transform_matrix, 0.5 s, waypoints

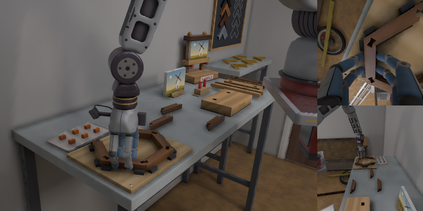R 681 202 858, 0 0 -100, 1 -100 0, 29, tips 18 -22 146, 18 23 146, -18 22 147, -18 -22 147. Base. Camera 527 835 1252, 11 -93 -35, -99 -13 5
matrix: 1.000 0.015 -0.001 0.681 0.015 -1.000 0.004 0.202 -0.001 -0.004 -1.000 0.858; gripper: 0.029; thumb: 0.018 -0.022 0.146; index: 0.018 0.023 0.146; middle: -0.018 0.022 0.147; ring: -0.018 -0.022 0.147
base: 0.000 0.000 0.000

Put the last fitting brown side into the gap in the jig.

matrix: 0.999 0.050 0.000 0.676 0.050 -0.999 0.004 0.173 0.000 -0.005 -1.000 0.893; gripper: 0.035; thumb: 0.018 -0.025 0.146; index: 0.018 0.026 0.146; middle: -0.018 0.025 0.147; ring: -0.018 -0.025 0.147
